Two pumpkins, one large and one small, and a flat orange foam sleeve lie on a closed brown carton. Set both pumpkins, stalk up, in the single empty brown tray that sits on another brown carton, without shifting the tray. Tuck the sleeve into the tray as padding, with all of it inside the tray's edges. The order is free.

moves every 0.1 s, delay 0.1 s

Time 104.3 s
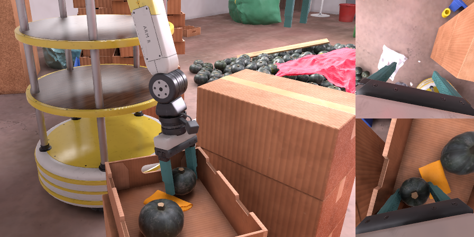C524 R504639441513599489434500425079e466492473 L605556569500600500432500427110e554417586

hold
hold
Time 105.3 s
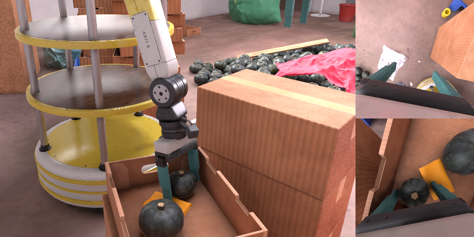C524 R504641441513599489434500425099e465495474 L605556569500600500432500427110e554417586

hold
hold
R499489500
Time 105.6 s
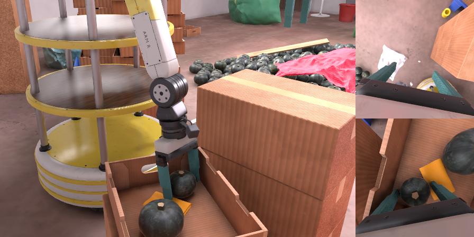C524 R504641442513599489434500425099e466495474 L605556569500600500432500427110e554417586

R499477500
R500465500
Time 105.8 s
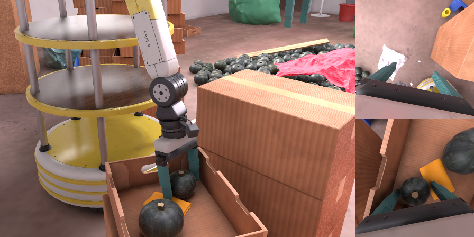C524 R504640442513599489434500425099e466493474 L605556569500600500432500427110e554417586

R500458501
R499453501500500500500
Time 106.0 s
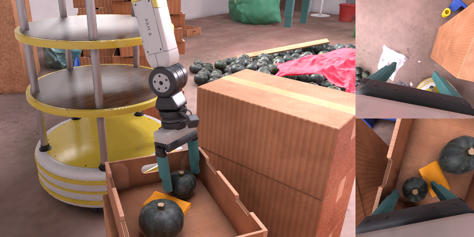C524 R504633442513598488434500425099e469484472 L605556569500600500432500427110e554417586

R498452503
R497452504
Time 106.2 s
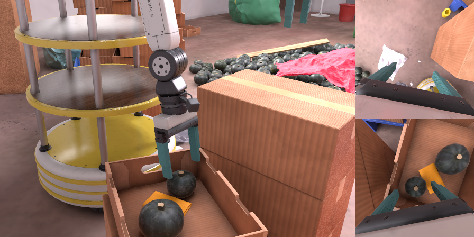C524 R504623442513598488434500425099e472473470 L605556569500600500432500427110e554417586

R496453504
R495457505
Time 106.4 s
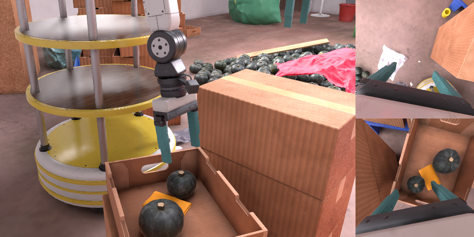C524 R503612443513598488434500425099e474461470 L605556569500600500432500427110e554417586

R495462504
R496472503
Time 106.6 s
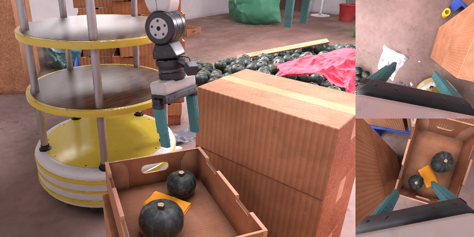C524 R502603444513598488434500425099e475451470 L605556569500600500432500427110e554417586

R498482503
R498491502
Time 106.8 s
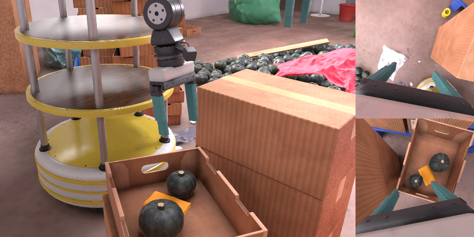C524 R502596444513598488434500425099e474444470 L605556569500600500432500427110e554417586

hold
hold
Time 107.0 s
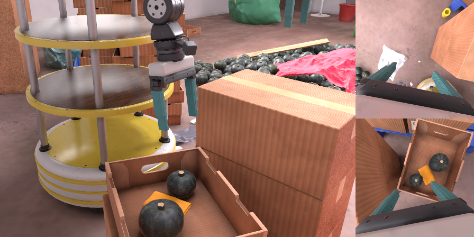C524 R502594445513598488434500425099e474442471 L605556569500600500432500427110e554417586

hold
hold
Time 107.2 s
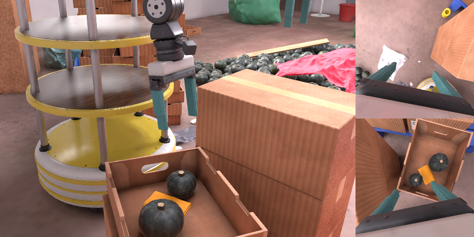C524 R501594445513598488434500425099e474442471 L605556569500600500432500427110e554417586

hold
hold
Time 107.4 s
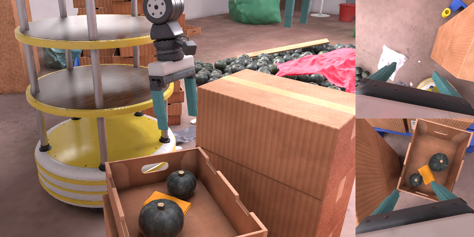C524 R501594445513598488434500425099e474442471 L605556569500600500432500427110e554417586

hold
hold
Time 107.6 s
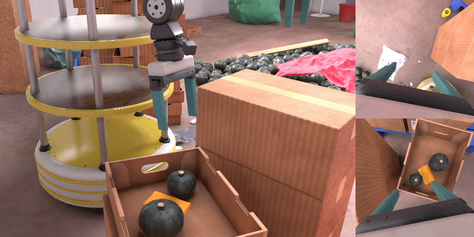C524 R501594445513598488434500425099e474442471 L605556569500600500432500427110e554417586

hold
hold
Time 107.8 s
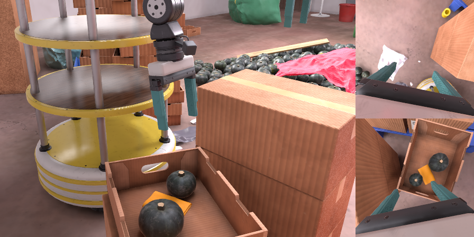C524 R501594445513598488434500425099e474442471 L605556569500600500432500427110e554417586

done
